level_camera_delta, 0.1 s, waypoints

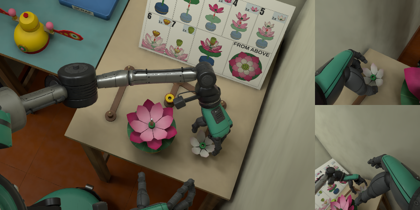R 25 1044 212, 27 45 85, 96 -18 -20, 96, tips 15 -12 123, 21 106 124, 4 106 125, -13 107 122, -28 104 102. L 144 1260 372, -21 96 -18, -62 2 78, 49, tips 15 -3 124, 15 -91 125, 6 -44 74, -10 -40 66, -21 -39 60. Base. Camera 1343, 1 93 36, 100 -1 0

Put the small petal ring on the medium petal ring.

R500500500500501499500t500500500i500500500r500500500 L500509500500500500501t500500501i500500501m500500500r500500500l500499500 B501500500
